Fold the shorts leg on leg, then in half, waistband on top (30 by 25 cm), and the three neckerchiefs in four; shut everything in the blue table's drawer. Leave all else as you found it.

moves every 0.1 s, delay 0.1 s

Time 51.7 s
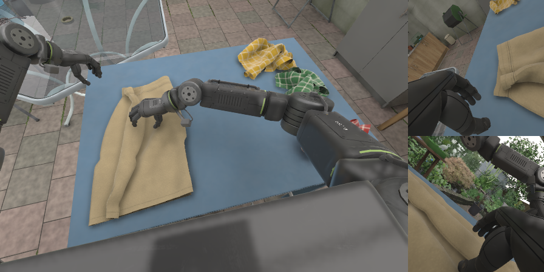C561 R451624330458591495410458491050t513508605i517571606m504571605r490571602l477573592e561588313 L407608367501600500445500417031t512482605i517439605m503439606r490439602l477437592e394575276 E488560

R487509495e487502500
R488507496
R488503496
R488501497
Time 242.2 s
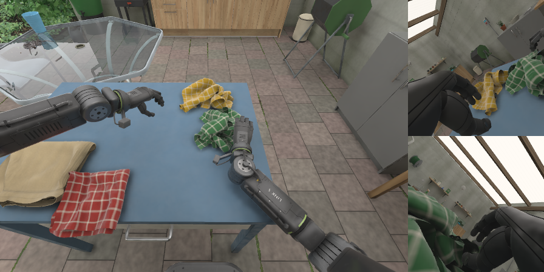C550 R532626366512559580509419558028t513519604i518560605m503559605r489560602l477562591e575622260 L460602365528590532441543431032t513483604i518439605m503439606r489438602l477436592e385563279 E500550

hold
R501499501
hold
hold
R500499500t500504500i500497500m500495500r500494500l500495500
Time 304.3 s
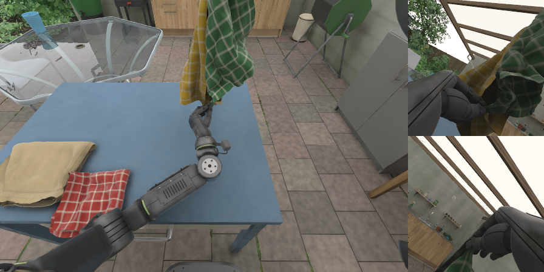C550 R508480377515558580511419558000t515539605i515547606m503536605r489539602l477540592e560507296 L504597361544494590583542463000t513464605i520458605m503461606r489462602l477460592e443620273 E500550

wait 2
R501500498
R504502498500499500500 L499499498501501503500
R509505498499498501500e513500498 L497499496502502505500
R512507498499497501500e519498495 L496499495502503508500
R515508498498496500500e523495491 L495499495502504509500
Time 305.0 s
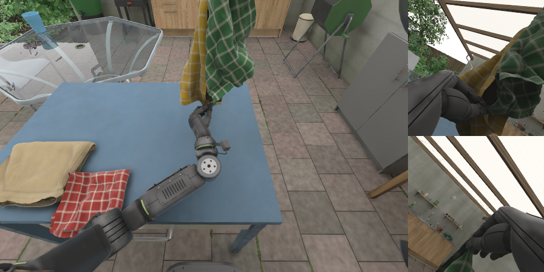C550 R510481377514559580510419558000t515539605i515547606m503536605r489539602l477540592e563507295 L504597361545495589581545462000t513463605i520458605m503461606r489462602l477460592e441619273 E500550

R516510497498496500500e524496491 L494498495502505510500
R518511497498496500500e525500493 L492499495502505511500
R518513497498495500500e526505496 L492498495503506512500
R518514498498495500500 L491499494503506513500
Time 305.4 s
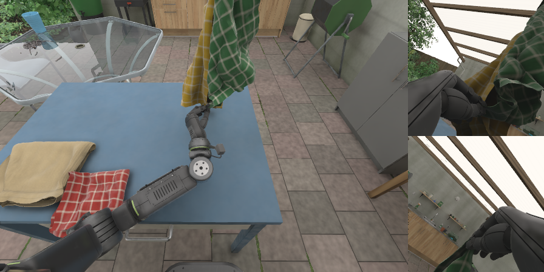C550 R515485377510560579507420560000t515539605i515547606m503536605r489539602l477540592e572506293 L502597359550499587573555459000t513463605i520458605m503461606r489462602l477461592e433618273 E500550

R519515498497495500500 L490498494503506514500
R519516497497495500500 L490498494503507514500
R518517497497494501500 L489497494503507515500
R517518497497494501500 L488497494503507516500
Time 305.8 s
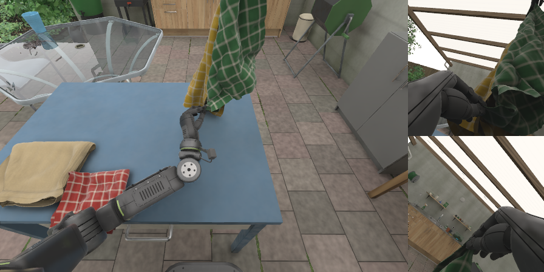C550 R521490376506562578504422562000t515539605i515547606m503536605r489539602l477540592e581510292 L499597358556504583560567456000t513463605i520459605m503461606r489462602l477461592e424616273 E500550

R515520497497494501500 L486497494504507516500
R513521497497494500500 L485497494504508517500
R510522497497493500500 L484497494504508517500e465479502
R507523498497493500500 L484497494504508518500
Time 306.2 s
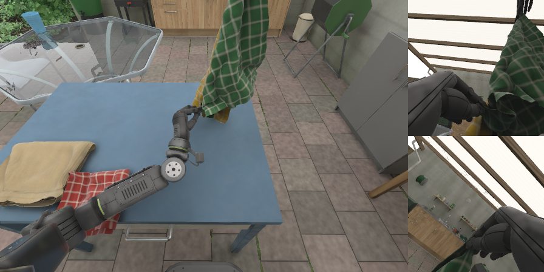C550 R525497376499565576500424565000t515539605i515547606m503536605r489539602l477540592e588515291 L495596356561512578542579455000t512463605i520459605m503461606r489462602l477461592e412610273 E500550

R504525498497494500500 L483496495504508518500
R501527498497495500500 L483496496504508518500
R499528497496496499500 L482495496504509519500
R497529496496496499500 L481495496504509519500
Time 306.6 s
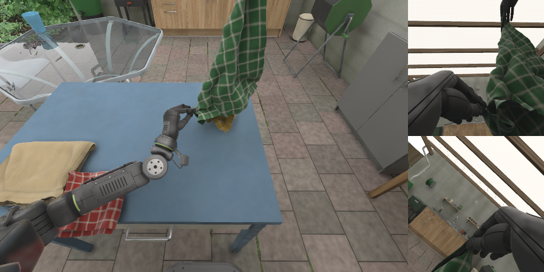C550 R527506375494567574495426567000t515539605i515547606m503536605r489539602l477540592e593520291 L490595354565522573521587456000t512462605i520459605m503460606r489462602l477461592e401602272 E500550

R496530496496496499500 L480495497504509520500
R495532496496496500500 L480495497504509520500
R494534496496496500500 L480495498504509520500
R494535496495496499500 L480495498504509520500
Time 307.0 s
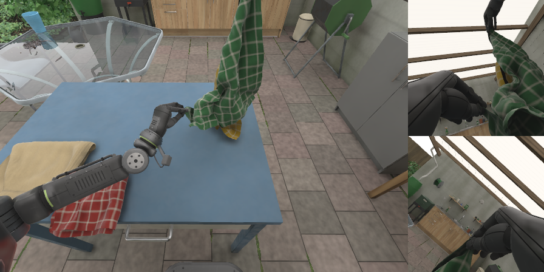C550 R525516374492571570492429570000t515539605i515547606m503536605r489539602l477540592e595525292 L483594353566533568496591459000t512462605i520459605m503460606r489462602l477461592e392593271 E500550

R493536496495496499500e505512502 L480494499504509520500
R493536495496496499500e504511502 L479494499504509519500
R492536495496496499500 L477494500500507517500
R492536495496496499500 L476494501496506514500m501507496
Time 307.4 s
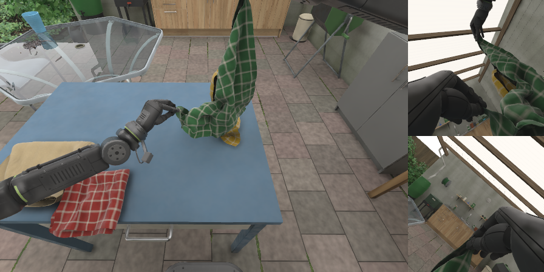C550 R523529373489574566488433573000t515539605i515547607m503536605r489539602l477540592e597529293 L476593353564545563471589466000t512462605i520459605m503460607r489462602l477461592e385583269 E500550

R491536495495495500500 L474493501492504512500
R491535495496496500500 L473492502491503511500
R491534495496496500500 L471491502491503510500
R491533495496496499500e499511504 L470490502491503510500
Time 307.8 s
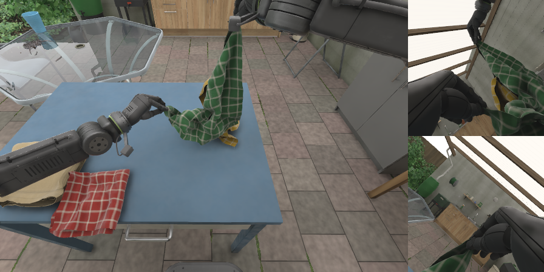C550 R520541372487577562484436575000t515539605i515547607m503536605r489539602l477540592e598534294 L468592354559558555457581461000t512461605i520459605m504459607r489462602l477461592e380571268 E500550

R491532495496496499500e498509504 L470489501491503510500
R490532494496497499500 L472489501490503510500
R489530494497498499500 L475488501490503510500
R489530495497498499500 L478488501491502510500
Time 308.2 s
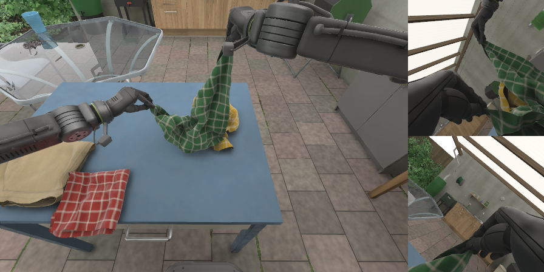C550 R516552370485580558480440577000t515539605i515547607m503536605r489539602l477540592e597537296 L458589354554570547447572455000t512461605i520459605m504459607r489462602l477461592e378552268 E500550

R488529495497497499500 L480487501491500509500
R487529495497497499500 L483485501492499509500
R487527495497497499500 L486482501493498508500e507462500
R487527495497498499500 L487480502493497508500e508465500
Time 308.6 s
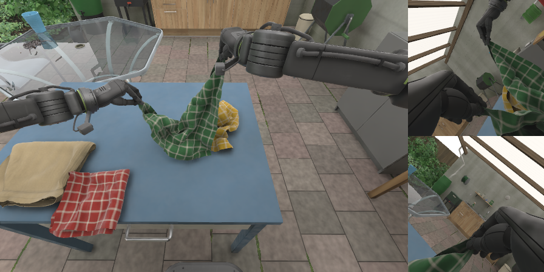C550 R512562369484582555477443579000t515539605i515547607m503536605r489539602l477540592e595542298 L451585355547579539440561449000t512461605i520459605m504459607r489462602l477461592e379538268 E500550

R487525495497498500500 L489478502493497508500e506472497
R487524495498498500500 L490477502494497507500e505478497
R487523495498498499500 L491476502494498507500e504483497
R488522495498498499500 L492476502494498506500e504485498
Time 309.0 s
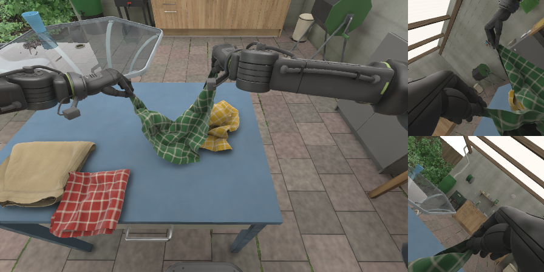C550 R507571368484584552475445580000t515539605i515547607m503536605r489539602l477540592e592545300 L447579356539585535437552443000t512461605i520459605m504459607r489462602l477461592e381530266 E500550

R488521495498498499500 L493476502494497506500e505485499
R489519495498498500500 L494477502495497506500e506485500
R489518496498499500500 L496478502496497506500e506485500
R491515496498499500500 L497479501496498505500e506487501
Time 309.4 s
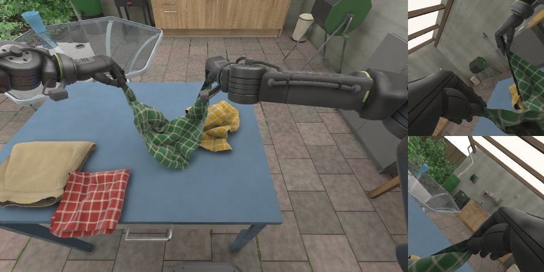C550 R503578366483585550473448581000t515539605i515547607m503536605r489539602l477540592e589549302 L444571357532590530435544438000t512461605i520459605m504459607r489462602l477461592e382525265 E500550

R494511497 L498485500
hold
hold
hold
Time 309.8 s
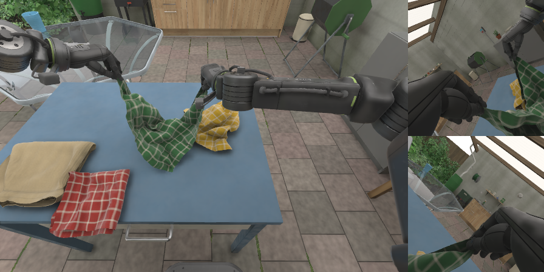C550 R501582366483586548472449581000t515539605i515547607m503536605r489539602l477540592e588550303 L443567357529592528435540436000t512461605i520459605m504459607r489462602l477461592e383523265 E500550

hold
hold
hold
L502499499
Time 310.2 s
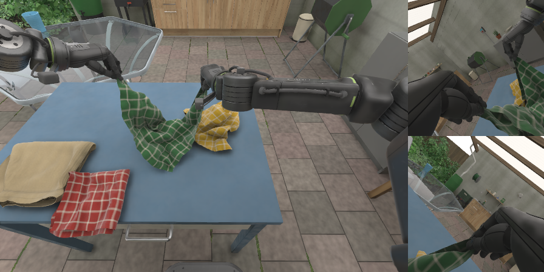C550 R501582366483586548472449581000t515539605i515547607m503536605r489539602l477540592e588550303 L443567357529592528435540436000t512461605i520459605m504459607r489462602l477461592e383523265 E500550

hold
hold
L502499498
hold
hold
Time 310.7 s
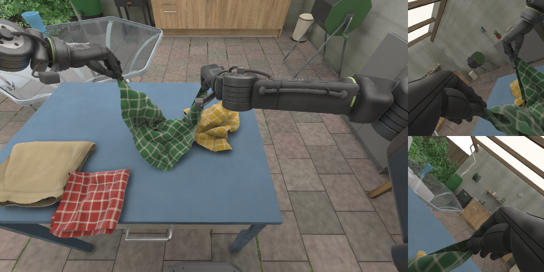C550 R501582366483586548472449581000t515539605i515547607m503536605r489539602l477540592e588550303 L443567357529592528435540436000t512461605i520459605m504459607r489462602l477461592e383523265 E500550

hold
L501499499
hold
R499501499 L501496499499500501500
R497505498499499499500 L500491500498499502500
R496507497 L499489500
R497506497 L499492500499499502500
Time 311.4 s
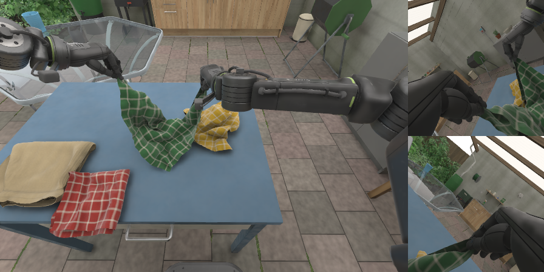C550 R500583366483586548471449581000t515539605i515547607m503536605r489539602l477540592e587550303 L443565357528592527435539435000t512461605i520459605m504459607r489462602l477461592e384521265 E500550

L500496499
R500500499
hold
hold
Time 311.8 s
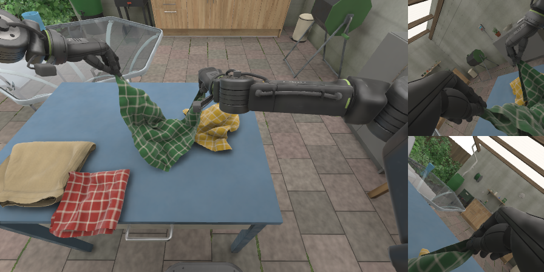C550 R499584365484586547471450581000t515539605i515547607m503536605r489539602l477540592e587551304 L443564357527593527434538434000t512461605i520459605m504459607r489462602l477461592e384520265 E500550

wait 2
R500502498t500516494
R498505498t499507497i502492497m500505500r499506502l498506501
R497507498t498488501i502505500m500519502r499518502l498518502e496503502
R497507498t498477500i502517500m500526501r499524500l500523501e496503502
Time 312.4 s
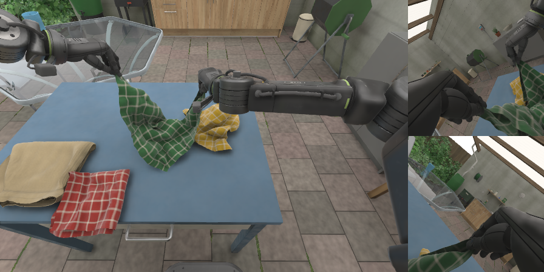C550 R499585365484587547471450582000t515538605i516547607m503539605r489542603l475543592e586552304 L443564357526593527434538434000t512461605i520459605m504459607r489462602l477461592e384520265 E500550

R497506498t498476498i501520499r500521500e496502502
R497506497t499483498i501516498m500513499r502510499e496503502
R497506498t500492499i501507498r502504499l501506498
R497506498t500498500i500501499l501504499
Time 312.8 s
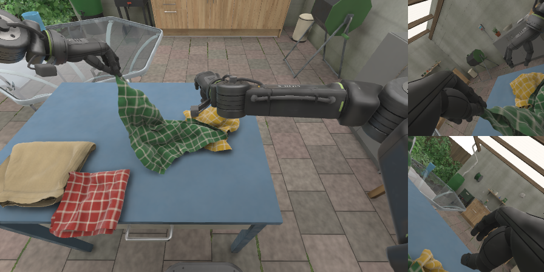C550 R498587365484587547471450581038t513514604i517565606m503564605r489565603l476564593e585553304 L443564357526593527434538434000t512461605i520459605m504459607r489462602l477461592e384520265 E500550

R499505498
hold
hold
hold
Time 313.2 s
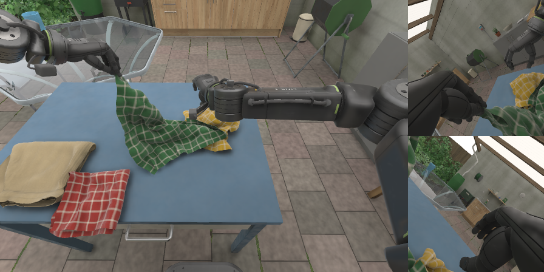C550 R497589365484586547471450581040t513513604i517565605m503566605r490566602l477568592e584553305 L443564357526593527434538434000t512461605i520459605m504459607r489462602l477461592e384520265 E500550

R501499499
hold
hold
hold
hold
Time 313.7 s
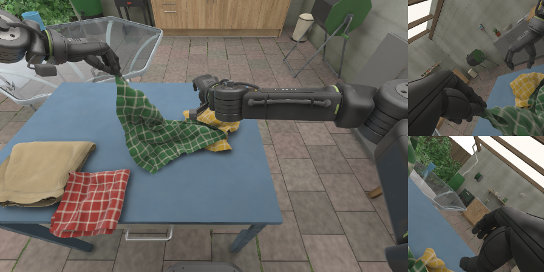C550 R497589365484587547471450581040t513513604i517565605m503566605r490566602l477568592e584553305 L443564357526593527434538434000t512461605i520459605m504459607r489462602l477461592e384520265 E500550

R508497498499500500500
R517494497497500499500
R526492496495500499500
R532492496494500498500
R538494496493500498500e527487484
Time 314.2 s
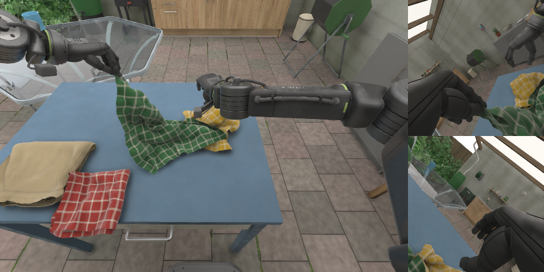C550 R502587364484588544470453583040t513513604i517565605m503566605r490566602l477568592e590551302 L443564357527593527434538434000t512461605i520459605m504459607r489462602l477461592e384520265 E500550

R542497495493499497500e529486481
R545501495493498497500
R547505494494497497500
R548510494494497498500
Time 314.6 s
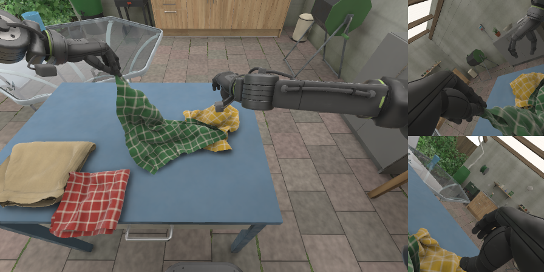C550 R516587362487592537468461586040t513513604i517565605m503566605r490566602l477568592e600548295 L443564357527593527434538435000t512461605i520459605m504459607r489462602l477461592e384520265 E500550

R549515495494497498500
R548519495494497498500
R546522495495497498500e523501475
R543525495495497498500
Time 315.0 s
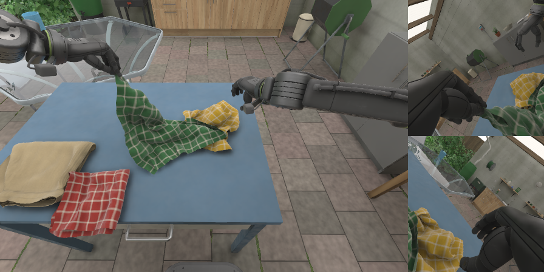C550 R532592361488594530464467587040t513513604i517565605m503566605r490566602l477568592e610549285 L443564357526593527434538435000t512461605i520459605m504459607r489462602l477461592e384520265 E500550

R540526496496498498500
R535525497496498498500
R529522497
R519515498498499499500
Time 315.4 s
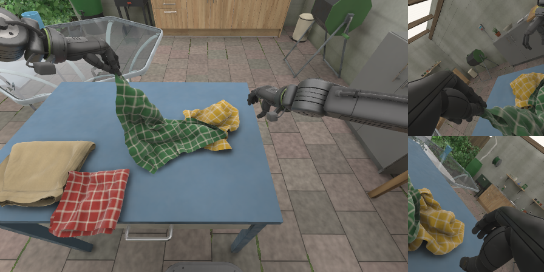C550 R545600360489596526461472588040t513513604i517565605m503566605r490566602l477568592e615549279 L443563357526593527434538434000t512461605i520459605m504459607r489462602l477461592e384520265 E500550

hold
hold
hold
hold
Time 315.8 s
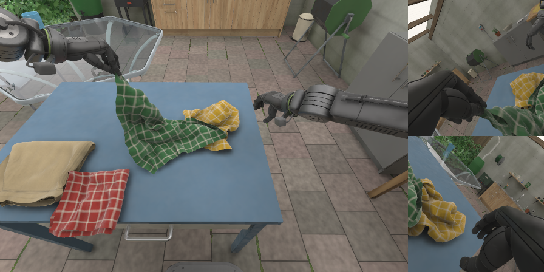C550 R548603359489596524460474588040t513513604i517565605m503566605r490566602l477568592e616550278 L443564357526593527434537434000t512461605i520459605m504459607r489462602l477461592e384520265 E500550

hold
hold
R499499499
hold
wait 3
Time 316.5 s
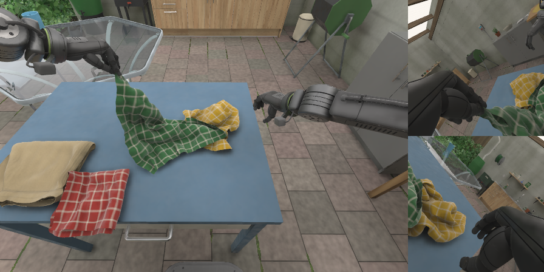C550 R548603359489596524460474588040t513513604i517565605m503566605r490566602l477568592e616550278 L443564357526593527434537434000t512461605i520459605m504459607r489462602l477461592e384520265 E500550

Le496507502
L501499498e492517503
Le489526503
Le489532504
L499499499500500500500e490535505
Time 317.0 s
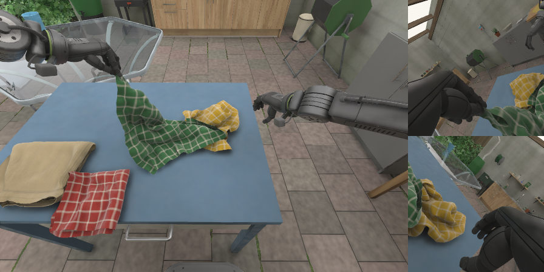C550 R548604359489596524460473588040t513513604i517565605m503566605r490566602l477568592e616550278 L443564357526593526434537435000t512461605i520459605m504459607r489462602l477461592e381527266 E500550

Le492533505
Le494532506
Le496532507
Le497529506
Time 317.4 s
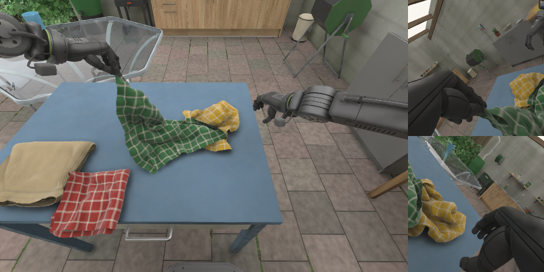C550 R548604359489596524460474588040t513513604i517565605m503566605r490566602l477568592e616550278 L443564357526593526434537435000t512461605i520459605m504459607r489462602l477461592e379538267 E500550

L500499499e499530508
Le500527507
Le501529508
Re499501502 Le502529508
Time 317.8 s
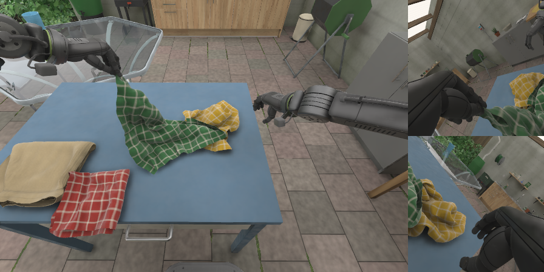C550 R548604359489596524460474588040t513513604i517565605m503566605r490566602l477568592e616550278 L443564357526593526434537434000t512461605i520459605m504459607r489462602l477461592e378547269 E500550

Re499500502 Le504531509
Le506532510
Le508535511
Le511537513
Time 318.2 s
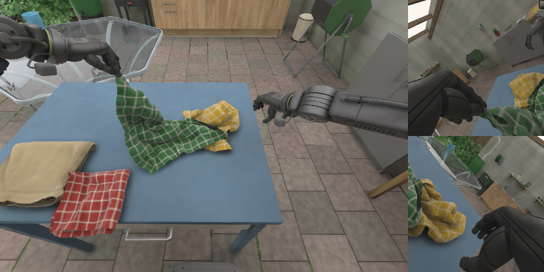C550 R548604359489596524460474588040t513513604i517565605m503566605r490566602l477568592e616550278 L443564357526593526434537435000t512461605i520459605m504459607r489462602l477461592e380558272 E500550

Le515540515
Le519542517
Le517535513
hold
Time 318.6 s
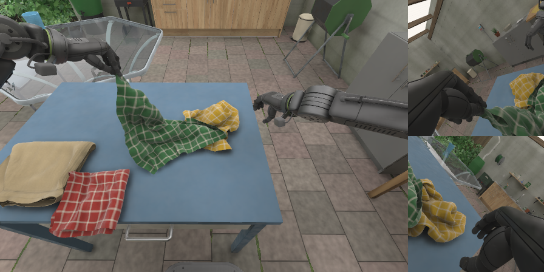C550 R548604359489596524460474588040t513513604i517565605m503566605r490566602l477568592e616550278 L443564357526593526434537435000t512461605i520459605m504459607r489462602l477461592e385571276 E500550

hold
hold
hold
hold
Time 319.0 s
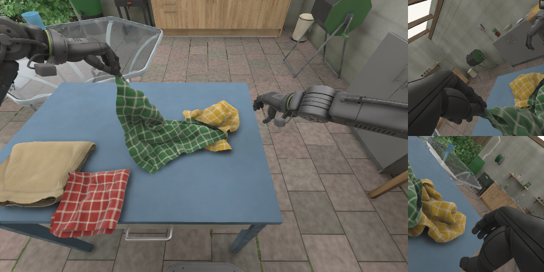C550 R548604359489596524460474588040t513513604i517565605m503566605r490566602l477568592e616550278 L443564357526593526434537435000t512461605i520459605m504459607r489462602l477461592e386573277 E500550

R492500505499500500500t500496500i500504500m500504500r500504500l500504500
R484500512498501499500t500492500i500508500m500508500r500508500l501506500 L500499499
R475501519498502499500
R470502523498503499500
R465504526497504499500l500502500
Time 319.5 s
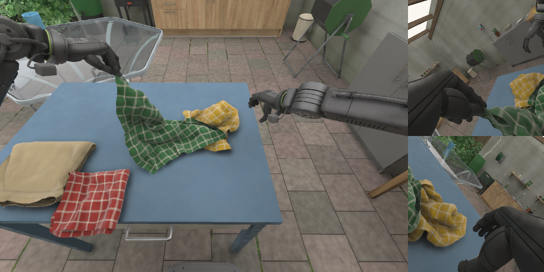C550 R543604364490597522461476589054t513506604i517573605m503573605r490573602l478574592e610550286 L443564357526593526434537435000t512461605i520459605m504459607r489462602l477461592e386573277 E500550

R462505527497504499500
R460507528497504498500e456501537
R458509529497504498500e452501535
R456510529496504498500
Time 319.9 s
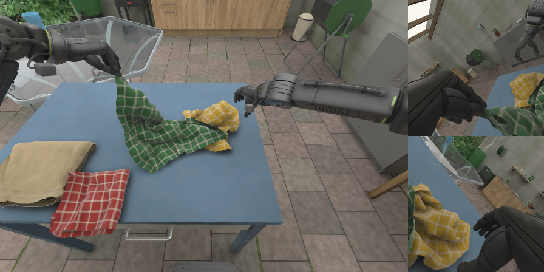C550 R532606372492598519464479591056t513505604i517573605m503573605r490573602l477574592e601551294 L443564357526593526434537435000t512461605i520459605m504459607r489462602l477461592e386573277 E500550

R455512529495504498500
R459514525494504497500
R465518521493504497500
R476525513
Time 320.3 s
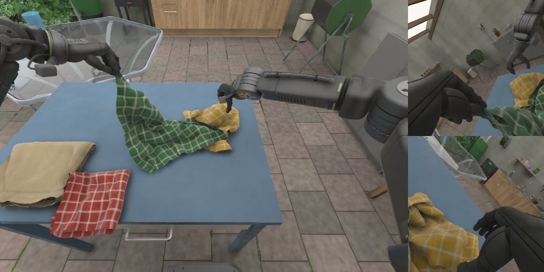C550 R516611382496599512468487594056t513505604i517573605m503573605r490573602l478574592e579553307 L443565357526593526434537434000t512461605i520459605m504459607r489462602l477461592e386573277 E500550

R487532507
R496537502e485521503
R500536500e487519503
R501526499
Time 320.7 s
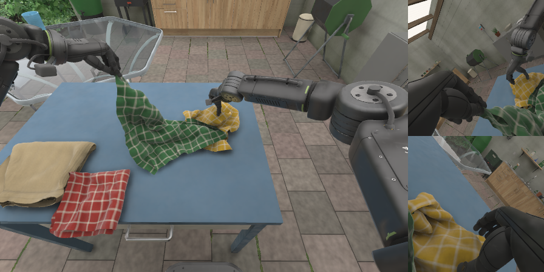C550 R512622385498600509470491595056t513505604i517573605m503573605r490573602l478574592e572559309 L443564357526593526434537435000t512461605i520459605m504459607r489462602l477461592e386573277 E500550

R500513499
hold
hold
hold
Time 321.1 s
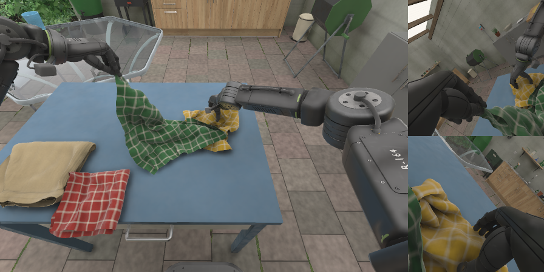C550 R511627385498600509470491595056t513505604i517573605m503573605r490573602l478574592e571560309 L443564357527593526434537435000t512461605i520459605m504459607r489462602l477461592e386573277 E500550

hold
hold
hold
R502499498
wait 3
